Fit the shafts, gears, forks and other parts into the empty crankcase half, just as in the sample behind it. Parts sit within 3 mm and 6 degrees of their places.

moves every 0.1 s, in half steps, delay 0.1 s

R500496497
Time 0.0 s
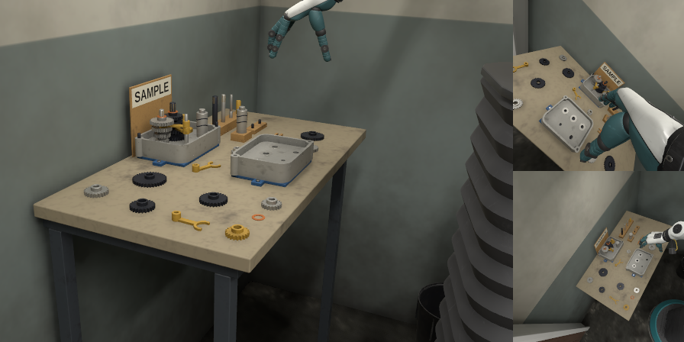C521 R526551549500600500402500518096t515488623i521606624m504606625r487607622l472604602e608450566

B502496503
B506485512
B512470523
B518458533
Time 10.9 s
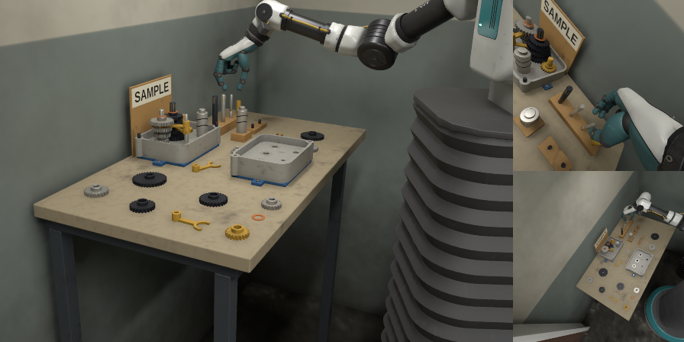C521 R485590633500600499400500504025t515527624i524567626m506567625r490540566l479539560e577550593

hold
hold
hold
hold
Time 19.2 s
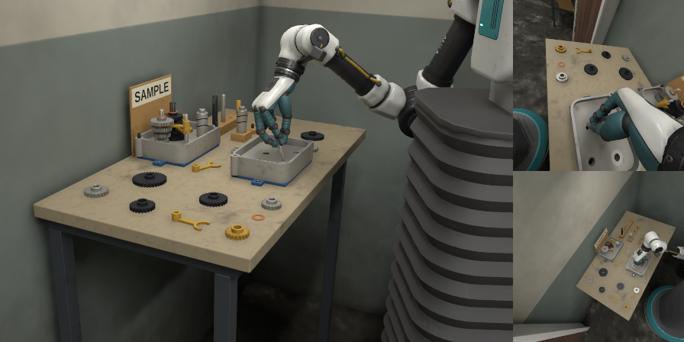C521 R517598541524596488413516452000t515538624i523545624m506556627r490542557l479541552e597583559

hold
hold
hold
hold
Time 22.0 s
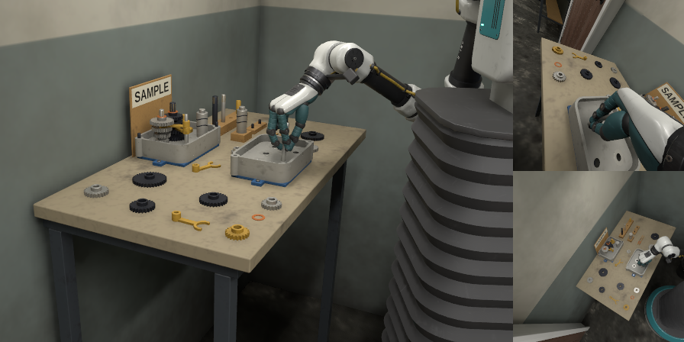C521 R521601541493599491412489453000t517539624i523546624m506554626r490543557l478541552e618585560

Rm500495498
R500502497
R501508499503502503500
R501514499
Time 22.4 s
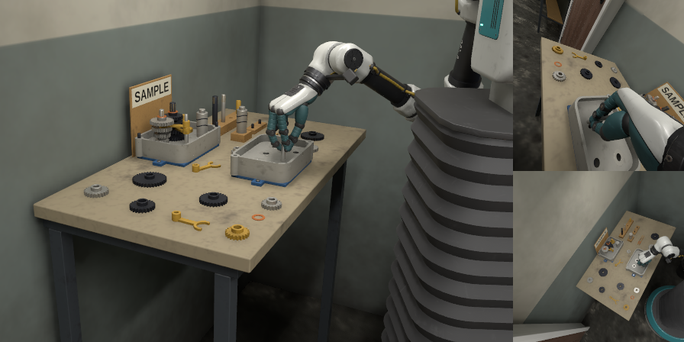C521 R521601541493599491412489453000t516540624i523546624m506554626r490543556l478542551e619585560

R502516496501500501500
R500512497
R500508497500500500500
Rt502505499
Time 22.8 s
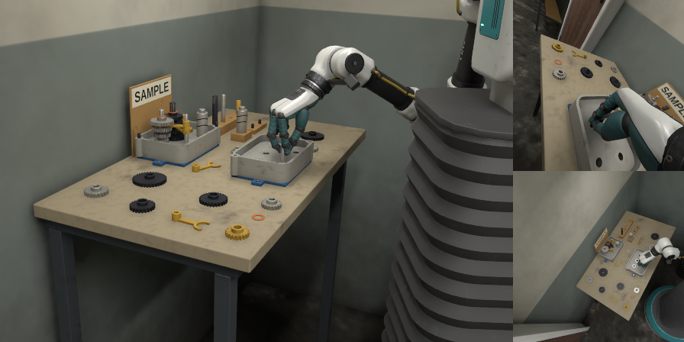C521 R521603541491599492412488454000t514542623i523546624m506552625r490543556l478542551e620585558

hold
Ri499498499
Rt502504499
Rt502500499i500502500m500500499r500499502l501499501
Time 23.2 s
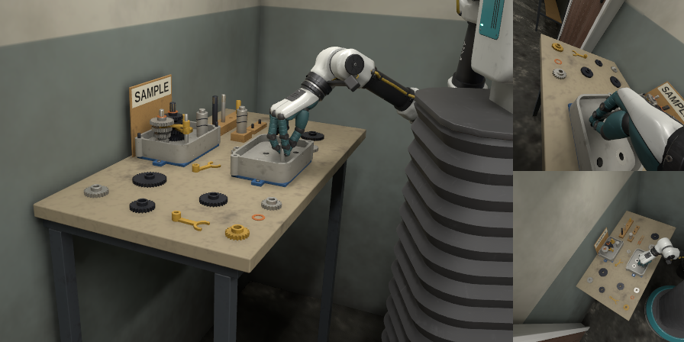C521 R521603541491599492412488454000t514543623i524546624m506552625r490543556l478542551e620585558

R500500497t501493501i501510502m500506500r500496504l501499502
Rt501489501i501515501m500510500r500498508l501498507
Rt501489502i501516502m501509501r500499507
R499498499i500512500m501507501l500499505
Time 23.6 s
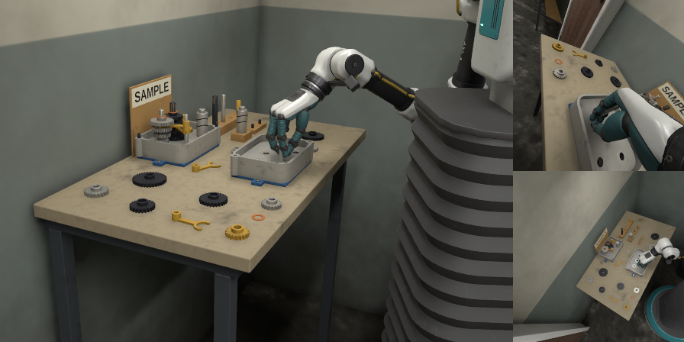C521 R521603541491599492412488454008t515536624i525557625m506560625r490540562l479540556e620585558

Ri499508499m501505500r500500502l500499502
Ri498505499r500500501
Ri498502499l500500501
Ri498500500m501499500
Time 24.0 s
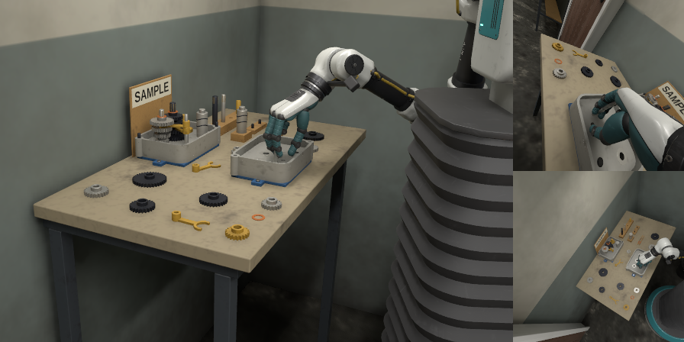C521 R521604541491599492412488454020t515531624i525567625m506566625r490540565l479539559e620585558

Ri498498500
Ri498497500m501497500
R500496497i498496500m501497500
R500492497m501497500
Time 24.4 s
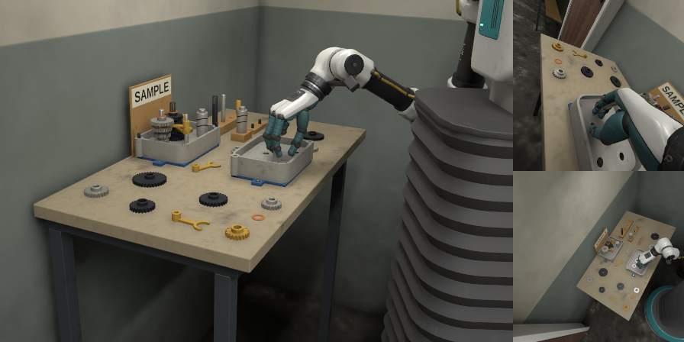C521 R521603541491599492412488454020t515531625i524566625m506565625r490540566l479539560e620585558

R500490497i498497500m501497500
R499490499i498497500
Ri498497500m501498500
hold
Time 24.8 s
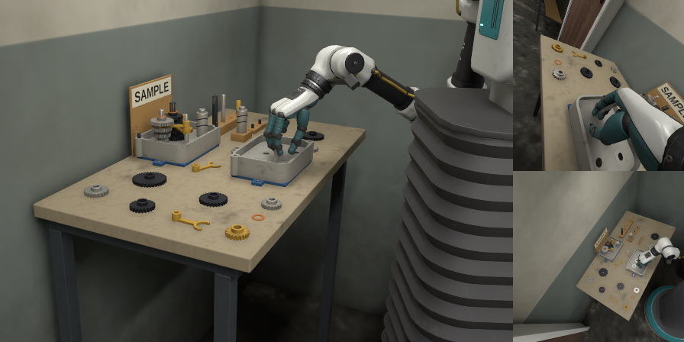C521 R521602541491599492412488454017t515531625i524564626m506563625r490540566l479539560e620585559

hold
hold
Ri498498499
hold
Rm502500500
